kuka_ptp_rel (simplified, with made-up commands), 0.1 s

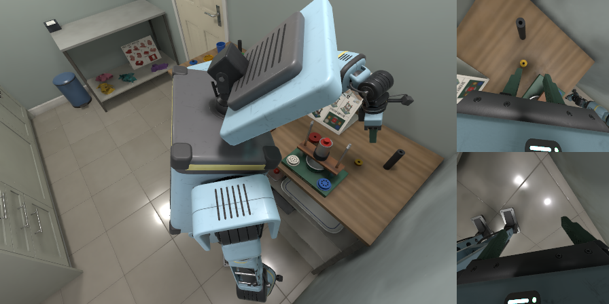R joints 19 23 -73 40 25 -20 51, 118 -300 393, 0 0 -100, -2 -100 0, 110. L joints 114 17 -89 81 -96 75 31, 585 19 1084, 31 -20 -93, -56 -83 -1, 44. Torso joints 476. Base. Camera 31 -427 1716, 2 60 -80, 99 -14 -8

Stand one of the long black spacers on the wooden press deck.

L: PTP_REL {A1 -1.53, A2 -1.35, A3 0.17, A4 -4.14, A5 -1.95, A6 -3.75, A7 -1.44}
